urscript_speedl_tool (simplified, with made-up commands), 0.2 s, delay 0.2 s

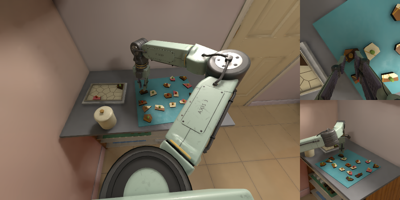R -47 479 508, 0 100 0, 94 0 -35, 22. Base. Camera 541, 0 77 64, 100 0 0

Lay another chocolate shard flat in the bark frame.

speedl(in_tool([0.000, 0.002, 0.006, 0.00, 0.00, 0.00]), a=5)
rq_move(208)
set_base([0.000, 0.000, 0.00])
